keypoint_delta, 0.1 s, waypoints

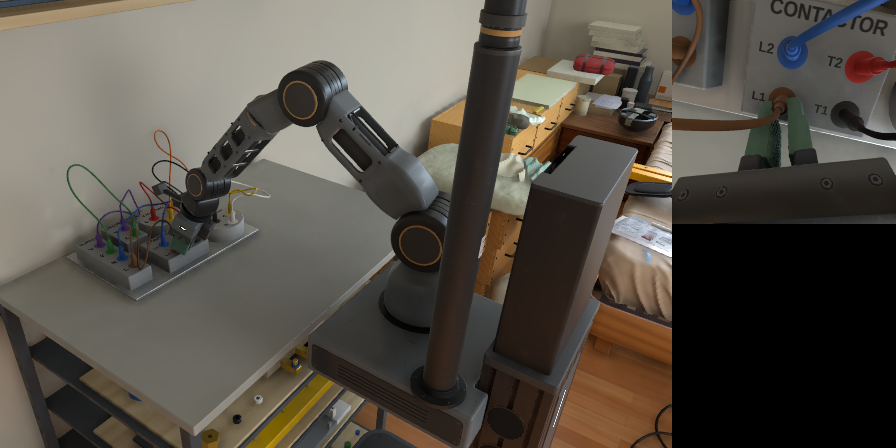R -325 707 1095, -41 90 12, 26 -1 97, 11. Base. Camera 772, 2 50 86, 100 -4 0

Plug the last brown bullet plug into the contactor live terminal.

R500500500498500491502500509 B500500500
